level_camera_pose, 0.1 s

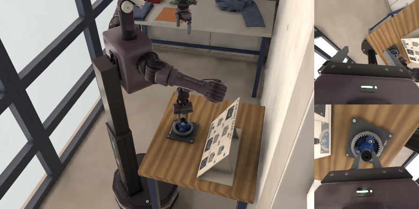R 59 1319 1269, 0 100 0, -99 0 -11, 30. L 95 947 1702, 0 100 0, 49 0 -87, 110. Base. Camera 1428, -5 68 73, 100 7 0
R515830567500600500401500489030 L524737676500600500549500413110 B500500500

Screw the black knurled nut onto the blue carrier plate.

R515832567500600500401500489020
